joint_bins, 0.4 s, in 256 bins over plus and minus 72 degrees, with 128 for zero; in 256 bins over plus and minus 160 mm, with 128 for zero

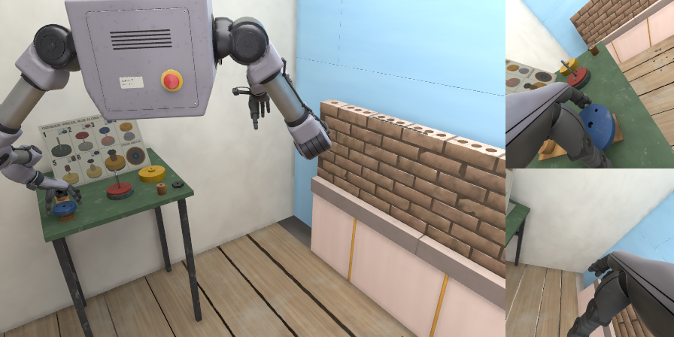R joints 4 31 126 -156 87 -162, 446 -250 1159, 4 -1 -100, 100 -2 4, 96, tips 15 -12 123, 26 105 124, 5 106 125, -16 106 122, -40 102 103. L joints -15 47 79 89 -51 -75, 318 501 898, 0 0 -100, -70 71 0, 96, tips 15 11 123, 26 -103 125, 5 -105 125, -11 -40 66, -27 -37 59. Torso joints 679. Base. Camera -888 -205 1607, 90 -2 -44, -4 -100 -4

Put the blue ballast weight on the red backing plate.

128 128 128 128 128 128 255 128 128 128 128 128 128 128 128 128 128 128 128 128 128 128 128 128 128 128 128 128 226 128 120 128 128 133 128 128 132 128 128 128 128 128 128 128 128 128 128 128
